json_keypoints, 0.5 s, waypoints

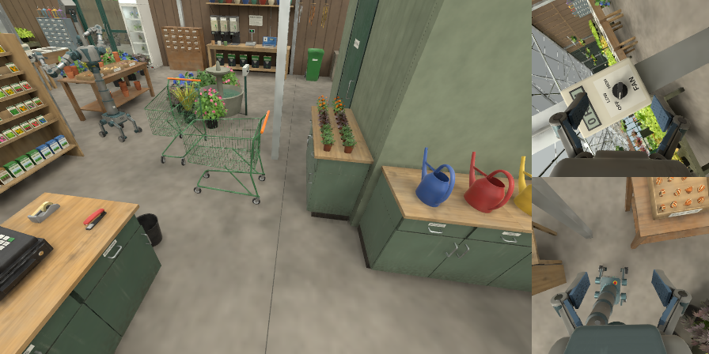R 323 -111 1280, 45 4 -89, 10 -100 1, 96. L 533 390 1278, 93 -25 -25, -11 48 -87, 96. Base. Camera -3667 2537 1985, 25 -74 -62, -94 -35 3
{"right": {"points": [268.7, -115.7, 1386.5, 317.7, -53.7, 1279.3, 328.8, -168.8, 1280.1]}, "left": {"points": [420.5, 420.2, 1307.7, 526.5, 417.7, 1226.9, 539.0, 362.6, 1328.2]}, "base": [0.0, 0.0, 0.000]}

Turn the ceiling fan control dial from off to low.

{"right": {"points": [268.9, -116.2, 1386.5, 317.8, -53.9, 1279.4, 328.9, -169.1, 1280.0]}, "left": {"points": [436.9, 427.2, 1312.8, 543.5, 426.0, 1232.8, 555.5, 370.0, 1333.7]}}
